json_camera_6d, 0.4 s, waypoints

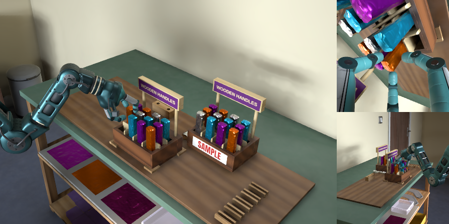R -141 -6 1253, 40 46 79, -90 5 43, 39, tips 0 -28 152, 24 14 152, -25 14 152. Base. Camera 834, 2 -84 -55
{"arm": {"position": [-0.141, -0.006, 1.253], "rotation": [-0.155, 0.886, -0.437, -0.904, 0.052, 0.425], "gripper": 0.039, "thumb": [0.000, -0.028, 0.152], "index": [0.024, 0.014, 0.152], "middle": [-0.025, 0.014, 0.152]}, "base": [0.000, 0.000, 0.000]}

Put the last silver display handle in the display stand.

{"arm": {"position": [-0.140, -0.018, 1.246], "rotation": [-0.150, 0.889, -0.432, -0.901, 0.057, 0.430], "gripper": 0.040, "thumb": [0.000, -0.029, 0.152], "index": [0.024, 0.014, 0.152], "middle": [-0.024, 0.014, 0.152]}, "base": [0.000, 0.000, -0.001]}
